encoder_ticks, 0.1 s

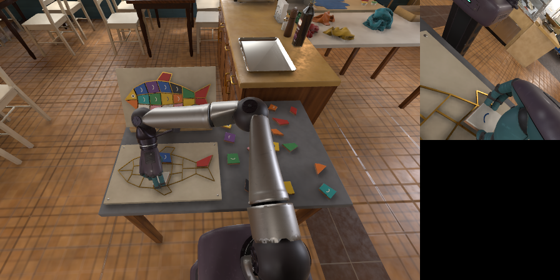R joints -2 76 75 79 -38 92 -113, 360 322 48, 0 0 -100, -99 -13 0, 41, tips 15 19 124, 24 74 125, 6 74 125, -10 43 56, -22 41 51. Torso joints 625. Base. Head -3 52. Camera 18 151 704, 62 -3 -79, -5 -100 0
2021,2908,2899,2951,1616,3090,768,41,15,19,124,24,74,125,6,74,125,-10,43,56,-22,41,51,625,0,0,2048,2016,2637

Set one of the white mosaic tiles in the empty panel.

2024,2920,2893,2957,1607,3075,760,26,15,30,123,23,69,124,6,68,123,-10,43,55,-22,41,51,625,0,0,2048,2014,2636
